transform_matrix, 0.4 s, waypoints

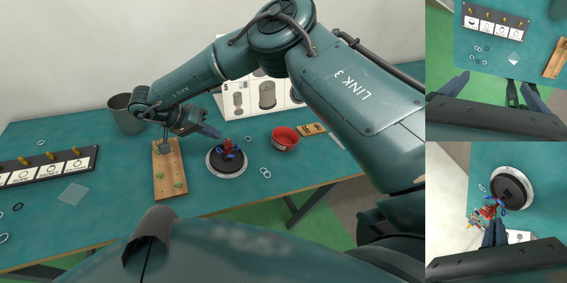R 451 -121 108, -9 -79 -61, 50 50 -71, 3. L 388 378 289, 0 0 -100, 0 -100 0, 110. Base. Head -15 48. Camera 105 -20 483, 64 -17 -75, -25 -97 0
right matrix: -0.863 0.497 -0.088 0.451 0.366 0.496 -0.788 -0.121 -0.348 -0.712 -0.610 0.108; gripper: 0.003
left matrix: 1.000 0.001 0.000 0.388 0.001 -1.000 0.000 0.378 0.000 0.000 -1.000 0.289; gripper: 0.110
base: 0.000 0.000 0.000
head: -0.257 0.844

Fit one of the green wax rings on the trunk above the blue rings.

right matrix: -0.863 0.498 -0.088 0.448 0.366 0.496 -0.788 -0.124 -0.349 -0.712 -0.610 0.105; gripper: 0.000
